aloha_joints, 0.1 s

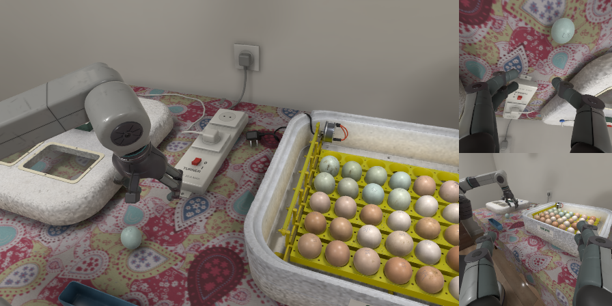R joints 67 50 -18 131 122 -54 61, 560 -55 237, 1 99 -12, 100 -1 1, 126, tips 0 -75 146, 12 74 147, -12 74 147. L joints 99 134 -57 125 -86 91 147, 354 586 116, 11 31 -94, -89 46 5, 54, tips 0 35 145, 12 -35 146, -12 -36 146. Torso joints 40. Camera 320 57 598, 28 73 -62, 92 -40 -5
[1.728, 2.342, -0.996, 2.182, -1.498, 1.586, 2.561, 0.43, 0.000, 0.035, 0.145, 0.012, -0.035, 0.146, -0.012, -0.036, 0.146, 1.166, 0.881, -0.308, 2.294, 2.124, -0.951, 1.073, 1.00, 0.000, -0.075, 0.146, 0.012, 0.074, 0.147, -0.012, 0.074, 0.147, 0.040]

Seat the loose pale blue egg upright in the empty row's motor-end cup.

[1.844, 2.481, -1.056, 2.329, -1.500, 1.613, 2.586, 0.43, 0.000, 0.036, 0.145, 0.012, -0.035, 0.146, -0.012, -0.036, 0.146, 1.161, 0.881, -0.311, 2.293, 2.122, -0.950, 1.069, 1.00, 0.000, -0.075, 0.146, 0.012, 0.074, 0.147, -0.012, 0.074, 0.147, 0.042]
